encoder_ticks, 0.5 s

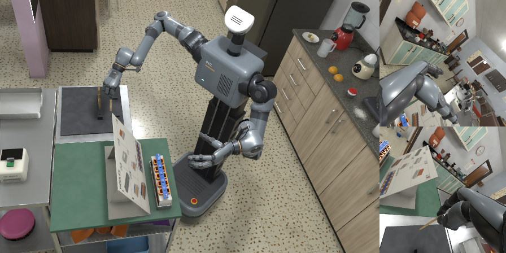R joints -37 76 19 133 58 -36 12, 470 -384 1121, 23 -3 -97, 91 35 20, 0, tips 16 39 123, 24 51 125, 6 44 66, -13 41 59. L joints 15 20 18 135 54 -76 80, 555 217 1363, 34 -93 -16, -92 -36 14, 96, tips 17 13 122, 29 -106 123, 6 -107 125, -18 -107 121. Torso joints 824. Base. Camera 1258 572 2351, -58 -33 -75, -65 74 17
1622,2911,2269,3556,2706,1637,2180,0,16,39,123,24,51,125,6,44,66,-13,41,59,2219,2271,2250,3587,2660,1180,2963,96,17,13,122,29,-106,123,6,-107,125,-18,-107,121,824,0,0,2048

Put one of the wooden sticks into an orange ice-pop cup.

1867,2896,1981,3670,2420,1487,2457,0,17,44,121,23,44,122,6,44,66,-13,41,58,2220,2271,2250,3585,2660,1181,2963,96,17,13,122,29,-106,124,6,-107,125,-18,-107,121,824,0,0,2048
